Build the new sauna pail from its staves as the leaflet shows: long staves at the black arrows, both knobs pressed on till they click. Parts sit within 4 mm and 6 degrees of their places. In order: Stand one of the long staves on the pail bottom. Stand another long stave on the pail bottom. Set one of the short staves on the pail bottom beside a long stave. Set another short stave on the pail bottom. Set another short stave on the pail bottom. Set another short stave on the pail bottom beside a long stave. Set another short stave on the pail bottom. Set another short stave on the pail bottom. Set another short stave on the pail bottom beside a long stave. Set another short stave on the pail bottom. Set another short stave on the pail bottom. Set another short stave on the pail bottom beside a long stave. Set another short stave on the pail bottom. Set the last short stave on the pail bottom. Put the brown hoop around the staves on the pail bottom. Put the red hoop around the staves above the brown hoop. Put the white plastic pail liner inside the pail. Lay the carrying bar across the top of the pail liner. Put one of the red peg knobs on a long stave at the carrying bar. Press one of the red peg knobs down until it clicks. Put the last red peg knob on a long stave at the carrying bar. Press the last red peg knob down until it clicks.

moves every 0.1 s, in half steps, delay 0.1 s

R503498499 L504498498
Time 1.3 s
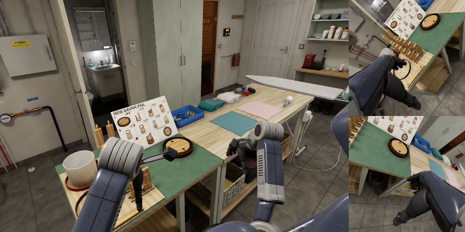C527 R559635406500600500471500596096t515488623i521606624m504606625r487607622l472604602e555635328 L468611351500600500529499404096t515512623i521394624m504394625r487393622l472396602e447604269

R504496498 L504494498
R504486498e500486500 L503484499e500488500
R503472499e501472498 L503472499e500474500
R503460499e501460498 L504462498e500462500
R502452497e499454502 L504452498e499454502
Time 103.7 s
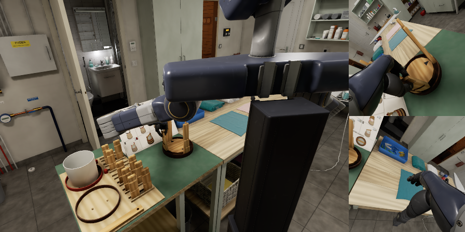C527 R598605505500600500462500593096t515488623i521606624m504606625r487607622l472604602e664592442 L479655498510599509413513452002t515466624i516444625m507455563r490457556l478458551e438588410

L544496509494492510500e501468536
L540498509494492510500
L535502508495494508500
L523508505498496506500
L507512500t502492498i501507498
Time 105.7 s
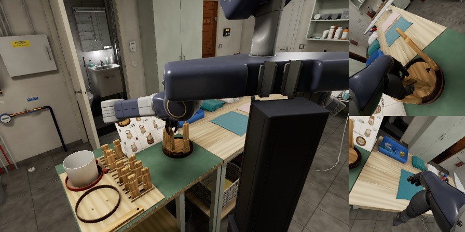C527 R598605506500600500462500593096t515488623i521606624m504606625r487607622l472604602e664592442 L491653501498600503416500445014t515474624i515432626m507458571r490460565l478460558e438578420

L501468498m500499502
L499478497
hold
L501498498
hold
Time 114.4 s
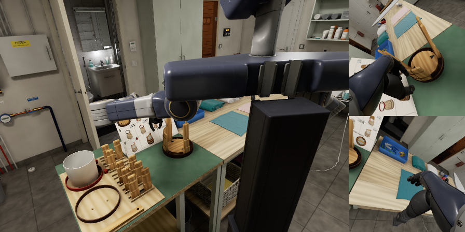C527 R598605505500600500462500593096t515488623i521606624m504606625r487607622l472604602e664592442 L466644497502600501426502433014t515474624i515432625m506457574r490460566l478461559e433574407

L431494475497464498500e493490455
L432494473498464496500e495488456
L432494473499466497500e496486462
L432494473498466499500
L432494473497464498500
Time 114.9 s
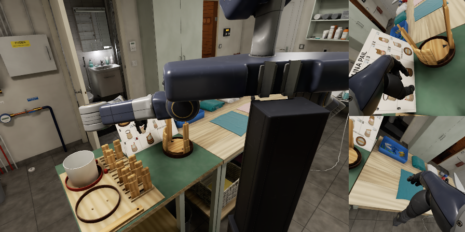C527 R598605505500600500462500593096t515488623i521606624m504606625r487607622l472604602e664592442 L446643490505600500453502412014t515474624i515432625m506457574r490460566l478461559e431571394

L432494473498464496500
L431494475499464497500e500488474
L432492473499464497500e500482474
L433492474499464497500e501484477
L433494474499464497500e501490484
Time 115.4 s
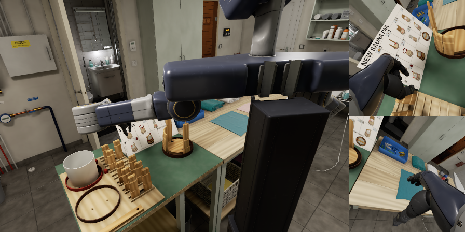C527 R598605505500600500462500593096t515488623i521606624m504606625r487607622l472604602e664592442 L428641484508600500482501402014t515474624i515432625m506457574r490460566l478461559e431568385

L432494473499464497500e500490488
L432494473499464497500e501486487
L432494473499464497500e500486493
L432492473499466497500e500486496
L434494473501466498500e499486497
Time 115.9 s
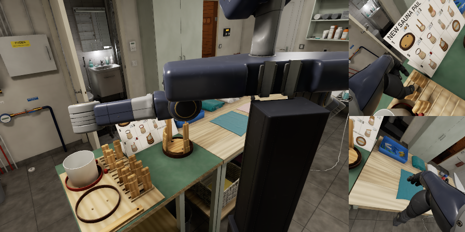C527 R598605505500600500462500593096t515488623i521606624m504606625r487607622l472604602e664592442 L407640477511599503521500402014t515474624i515432625m506457574r490460566l478461559e431565381

L436496474501464498500
L438500475502466497500
L451508481501474498500
L469518485500482500500
L484512492
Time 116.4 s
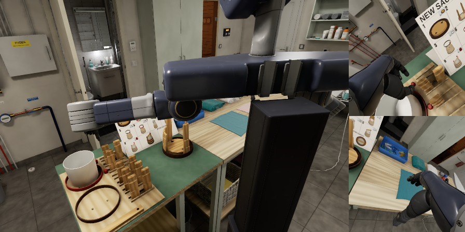C527 R598605505500600500462500593096t515488623i521606624m504606625r487607622l472604602e664592442 L390640471513599507549500413014t515474624i515432625m506457574r490460566l478461559e431564380

L498502496500498500500
hold
hold
hold
L501498498
B501496502
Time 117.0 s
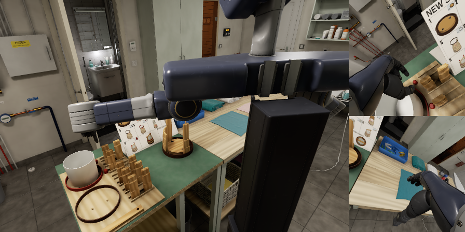C527 R598605505500600500462500593096t515488623i521606624m504606625r487607622l472604602e664592442 L387642470512599508553500415014t515474624i515432625m506457574r490460566l478461559e431565380

B506485509
B511471518
B516459525
B518453528
B518454528
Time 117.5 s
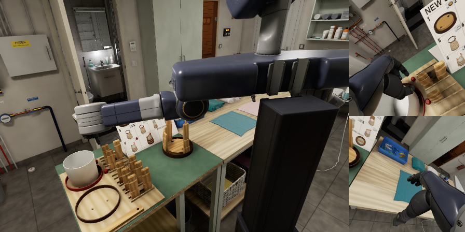C527 R601604512501600500458500591096t515488623i521606624m504606625r487607622l472604602e672592452 L393643466513599509558500418014t515474624i515432625m506457574r490460566l478461559e442564379

B515461524
B511473516
B505489507
hold
hold
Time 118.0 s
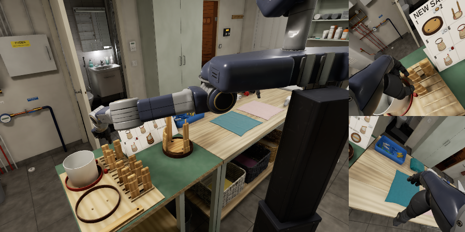C527 R612605525500600499451500587096t515488623i521606624m504606625r487607622l472604602e683592470 L407641464511599509563500423014t515474624i515432625m506457574r490460566l478461559e459565380

hold
hold
hold
hold
hold
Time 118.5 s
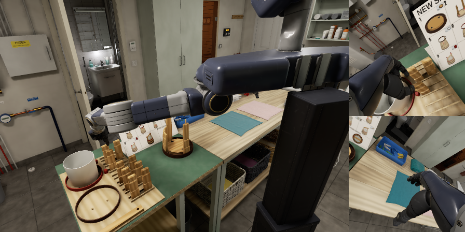C527 R609605524500600500451500587096t515488623i521606624m504606625r487607622l472604602e683592469 L404642463511599509563500423014t515474624i515432625m506457574r490460566l478461559e459564379

hold
hold
L500492496
L502490497
L502514497
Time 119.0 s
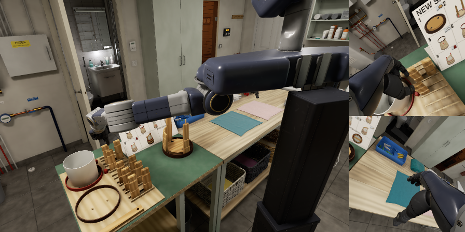C527 R609605524500600500451500587096t515488623i521606624m504606625r487607622l472604602e683592469 L404642463511599509563500423014t515474624i515432625m506457574r490460566l478461559e459564379

L502542497500498500500
L503546499
L501534498
L501518498
L502504497
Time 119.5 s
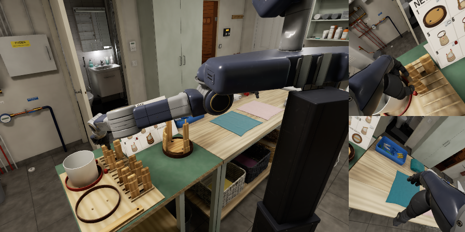C527 R609605524500600500451500587096t515488623i521606624m504606625r487607622l472604602e683592469 L404649463512599509564500423014t515474624i515432625m506457574r490460566l478461559e459571381

hold
hold
hold
hold
hold
L503496499
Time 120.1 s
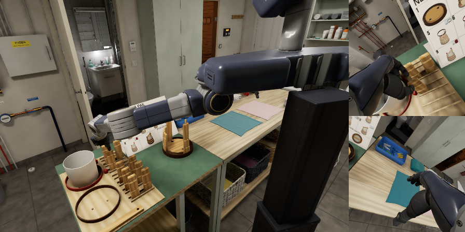C527 R609605524500600500451500587096t515488623i521606624m504606625r487607622l472604602e683592469 L404651463511599509564500423014t515474624i515432625m506457574r490460566l478461559e459571381

L503496499
hold
hold
L504514500
L506530502501502498500e504520509
L506534502e502524511
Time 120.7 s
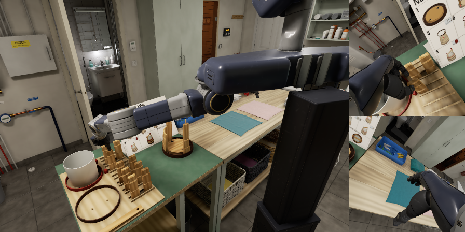C527 R609605524500600500451500587096t515488623i521606624m504606625r487607622l472604602e683592469 L404652463511599509564500423014t515474624i515432625m506457574r490460566l478461559e459572381

L503530499e505522508
L504516498e501512506
L502502497
hold
Lt500495500i500503500
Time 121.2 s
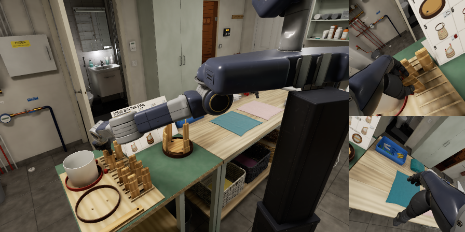C527 R609605524500600500451500587096t515488623i521606624m504606625r487607622l472604602e683592469 L405659463512599510563500423014t515474624i515432625m506457574r490460566l478461559e460576383

L503498499
Lt500495500i500503500
Lt500495500i500504500
Lt500496500
Lt500495500i500504500
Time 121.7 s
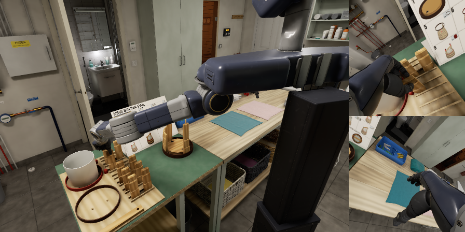C527 R609605524500600500451500587096t515488623i521606624m504606625r487607622l472604602e683592469 L405659463512599510563500423006t515467625i516436625m507457574r490460566l478461559e460577383

Lt500495500i500504500
Lt500495500i500504500
Lt500499500i500501500
Lt500496498i500504498
Lt500491496i501508497m500500497r500500497l501499498
hold
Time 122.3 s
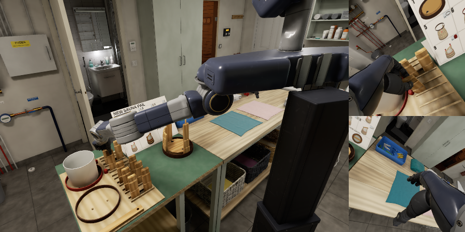C527 R609605524500600500451500587096t515488623i521606624m504606625r487607622l472604602e683592469 L405659463512599510563500423001t515464625i515439625m506457574r490460566l478461559e460576383

Lt501492497m500500497r500500497l501499497
Lt501493498m500500497r500500497
Lm500500497r500500497l500500498
Lm500500497r500500497l500500498
hold
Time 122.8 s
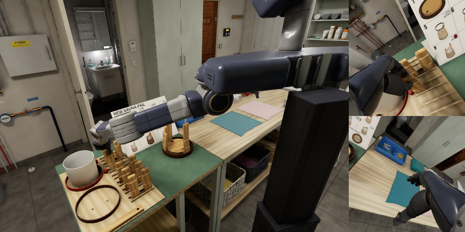C527 R609605524500600500451500587096t515488623i521606624m504606625r487607622l472604602e683592469 L405659463512599510563500423000t515463624i516440625m507456570r490460562l479460556e460577383

L503494499m500500497r500499497l500499498
L503472499501500503500
L506448502
L521430516501502503500m500500497r500499498l500499498
L538422534502506501500e491432504
